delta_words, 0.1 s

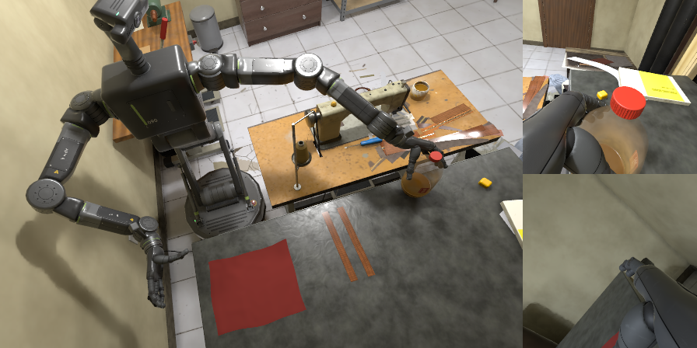R -384 877 154, 93 1 -36, -36 0 -93, 96, tips 15 -36 107, 21 130 107, 4 130 108, -13 131 104, -30 123 86. L 431 887 477, 24 67 -70, -95 0 -33, 96, tips 14 20 120, 21 -104 125, 4 -100 126, -12 -101 121, -28 -99 105. Camera 1039, -12 86 49, 99 14 0

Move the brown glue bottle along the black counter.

R right 0t500500500i500499500m500500500r500500500l499502498 L near 1 tipaway 0t501501499i500499500m500499500r500503500l501500501
